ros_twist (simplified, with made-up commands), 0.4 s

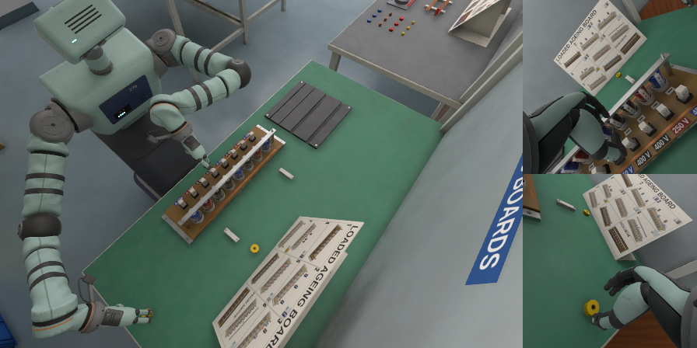R 680 -428 58, 0 1 -100, 87 50 0, 41, tips 12 11 105, 20 65 105, 5 65 105. L 515 -4 136, 0 0 -100, -100 -1 0, 19, tips 14 -18 90, 14 -61 91, 5 -37 62. Base. Camera 942 -172 832, -32 33 -89, 76 64 -3

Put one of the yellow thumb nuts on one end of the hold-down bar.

right_twist: {linear: {x: 0.002, y: -0.006, z: -0.005}, angular: {x: 0.00, y: 0.00, z: 0.00}}
right_gripper: {position: 0.040}
right_thumb: {thumb_x: 0.000, thumb_y: 0.000, thumb_z: 0.000}
right_index: {index_x: 0.000, index_y: 0.000, index_z: 0.000}
right_middle: {middle_x: 0.000, middle_y: 0.000, middle_z: 0.000}
left_twist: {linear: {x: 0.000, y: 0.000, z: 0.000}, angular: {x: 0.00, y: 0.00, z: 0.00}}
left_gripper: {position: 0.019}
left_thumb: {thumb_x: 0.000, thumb_y: 0.000, thumb_z: 0.000}
left_index: {index_x: 0.000, index_y: 0.000, index_z: 0.000}
left_middle: {middle_x: 0.000, middle_y: 0.000, middle_z: 0.000}
cmd_vel: {linear: {x: 0.000, y: 0.000}, angular: {z: 0.000}}
